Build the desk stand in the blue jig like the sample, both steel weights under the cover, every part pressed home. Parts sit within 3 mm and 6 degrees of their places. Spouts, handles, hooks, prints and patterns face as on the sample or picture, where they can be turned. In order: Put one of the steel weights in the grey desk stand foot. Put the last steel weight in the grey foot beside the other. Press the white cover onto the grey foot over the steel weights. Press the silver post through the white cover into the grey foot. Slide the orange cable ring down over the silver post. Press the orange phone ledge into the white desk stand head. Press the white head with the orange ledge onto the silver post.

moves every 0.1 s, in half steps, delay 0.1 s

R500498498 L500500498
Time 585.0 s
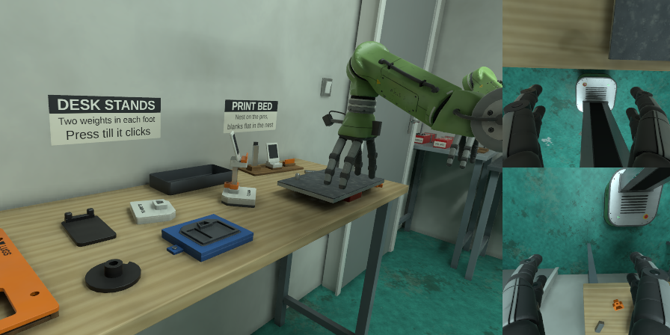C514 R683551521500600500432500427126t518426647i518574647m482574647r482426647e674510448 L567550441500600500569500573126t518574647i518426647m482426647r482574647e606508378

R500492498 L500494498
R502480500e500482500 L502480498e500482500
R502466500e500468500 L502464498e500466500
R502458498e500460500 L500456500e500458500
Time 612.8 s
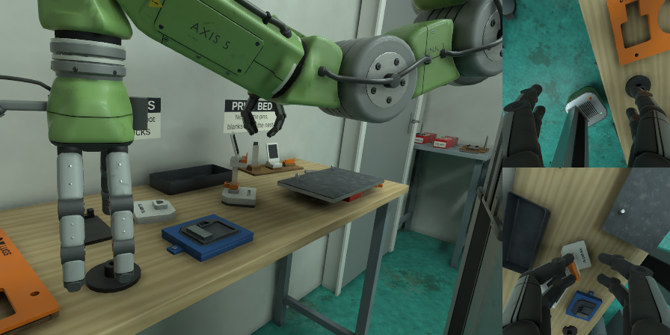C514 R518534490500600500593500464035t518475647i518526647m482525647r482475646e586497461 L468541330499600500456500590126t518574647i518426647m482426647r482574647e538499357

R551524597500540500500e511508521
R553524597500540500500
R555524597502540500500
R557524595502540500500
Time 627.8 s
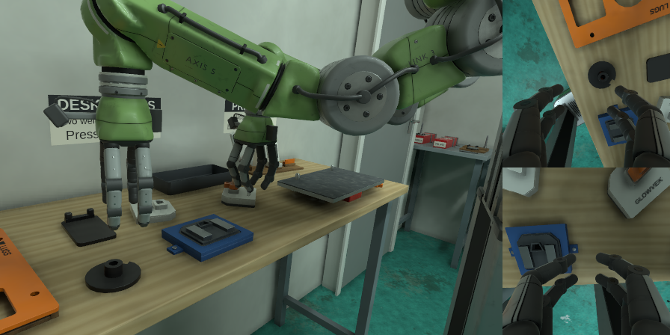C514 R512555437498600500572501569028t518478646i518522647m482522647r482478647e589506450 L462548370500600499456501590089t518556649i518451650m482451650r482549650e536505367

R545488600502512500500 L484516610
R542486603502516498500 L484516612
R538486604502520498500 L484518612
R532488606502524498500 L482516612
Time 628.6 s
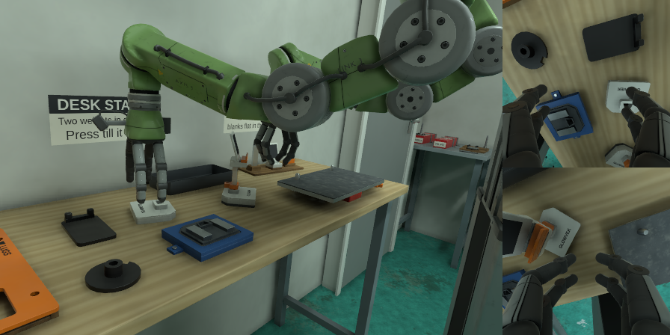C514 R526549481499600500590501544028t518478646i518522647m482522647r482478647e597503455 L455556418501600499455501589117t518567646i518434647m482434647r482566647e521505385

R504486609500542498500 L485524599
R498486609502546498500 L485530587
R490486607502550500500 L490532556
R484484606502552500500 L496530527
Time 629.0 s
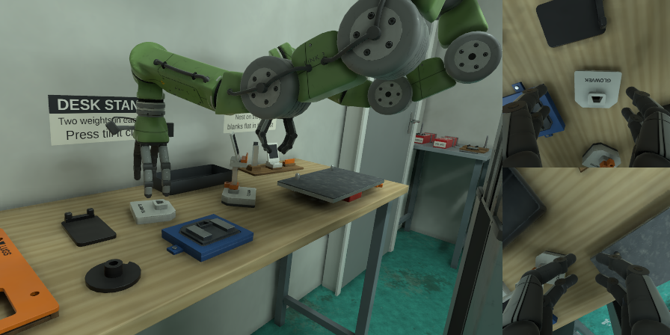C514 R526547502500600500599500517028t518478646i518522647m482522647r482478647e590502461 L452561437501600499455501589118t518567646i518434647m482434647r482566647e515503394

R477484603502556500500 L499518508
R471484601502558502500
R467484600502560502500 L501500496
R465484600502562500500
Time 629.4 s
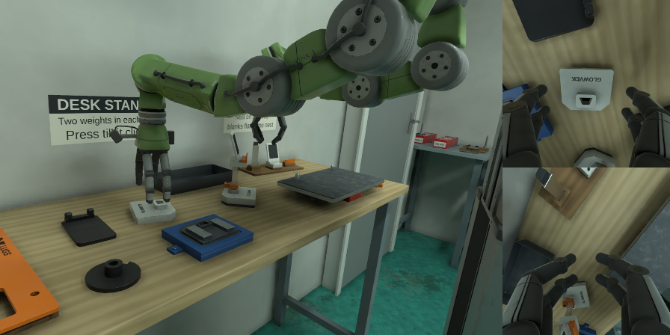C514 R520544527500600499596500471028t518478646i518522647m482522647r482478647e575498479 L451565441500600500455500589118t518567646i518434647m482434647r482566647e515503396

R462486599502562500500
R464488594502560502500
R468494584502552502500
R476504566502542502500
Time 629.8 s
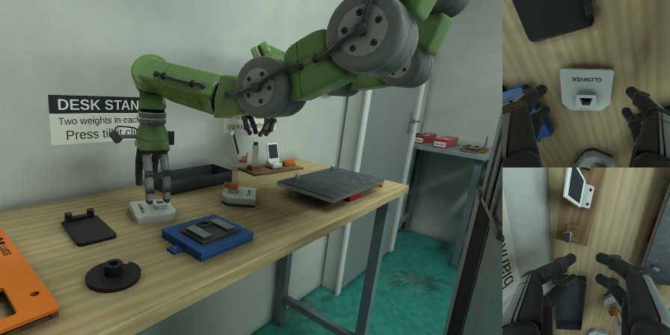C514 R513541549501600499574499433028t518478646i518522647m482522647r482478647e564491495 L451566441500600500455500589118t518567646i518434647m482434647r482566647e515503396

R485518537502526502500
R496528513
R500520500502502502500
hold
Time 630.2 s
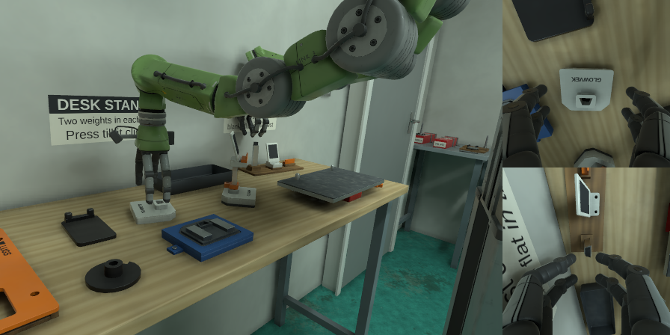C514 R510546556500600499562499422028t518478646i518522647m482522647r482478647e562490499 L451566441500600500455500589118t518567646i518434647m482434647r482566647e515503396

R499498496502500502500
hold
hold
hold
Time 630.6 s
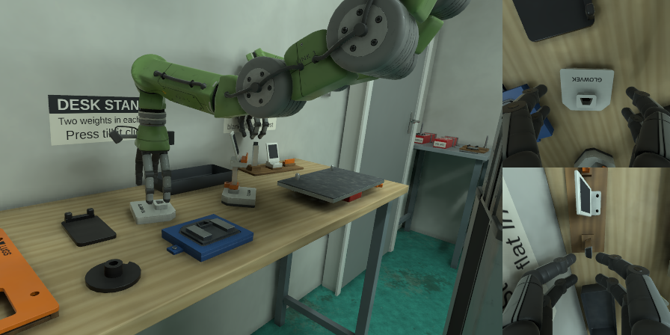C514 R510546556499600500562500422028t518478646i518522647m482522647r482478647e562491499 L451566441500600500455500589118t518567646i518434647m482434647r482566647e515503396

hold
R503496495
R503496493
hold
R501498496
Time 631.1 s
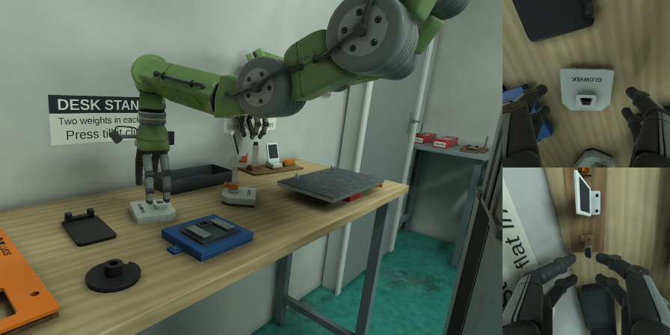C514 R510546556499600500562500422028t518478646i518522647m482522647r482478647e562491499 L451566441500600500455500589118t518567646i518434647m482434647r482566647e515503396

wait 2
L500512498
L500528498
L502540498
L502542498
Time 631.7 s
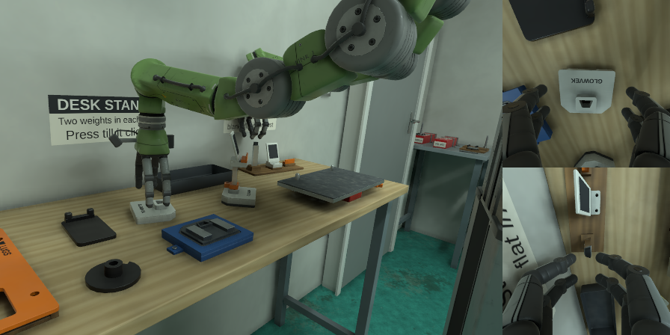C514 R510546556499600500562500422028t518478646i518522647m482522647r482478647e562491498 L451570441500600500455500589118t518567646i518434647m482434647r482566647e514504396

L502534498
L502520498
L502514498
L502512498
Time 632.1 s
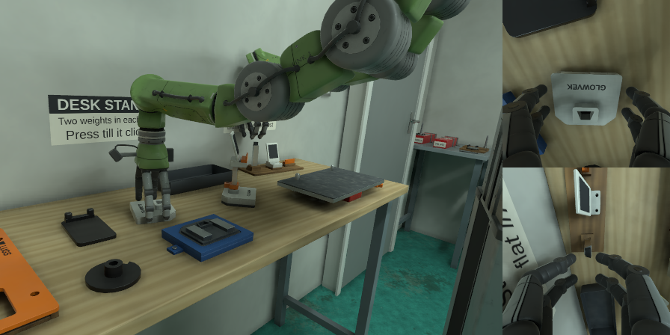C514 R510546556499600500562500422028t518478646i518522647m482522647r482478647e562491498 L451577441500600500455500589118t518567646i518434647m482434647r482566647e514505396

L502506498
hold
hold
Lt500493500i500506500m500506500r500494500
Lt500488500i500511500m500511500r500489500
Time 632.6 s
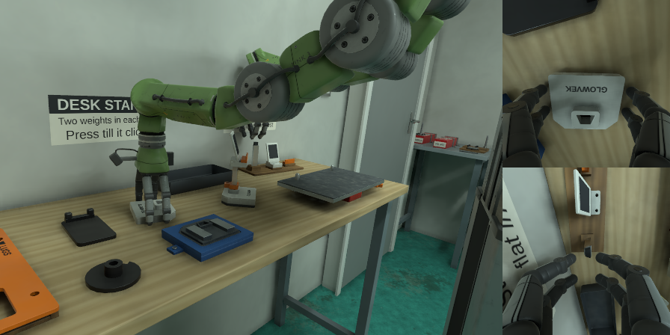C514 R510546556499600500562500422028t518478646i518522647m482522647r482478647e562491498 L451578441500600500455500589117t518567646i518434647m482434647r482566647e514505396

Lt500488500i500512500m500512500r500488500
Lt500492500i500505500m500505500r500495500
Lt500501501i500508501m500508501r500493501
Lt500488502i500526501m500526501r500475501
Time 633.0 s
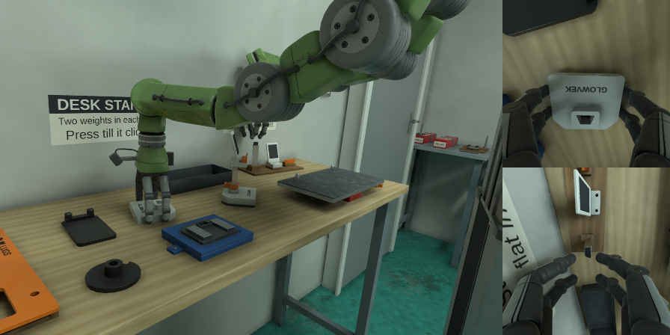C514 R510546556499600500562500422028t518478646i518522647m482522647r482478647e562491498 L451578441500600500455500589101t518558646i518441646m482441646r482558646e514505396

Lt500475501i500544497m500543497r500458497
Lt500469499i500546494m500546494r500451494
L501490496500498500500i500545494m500545494
L501472496t500470499
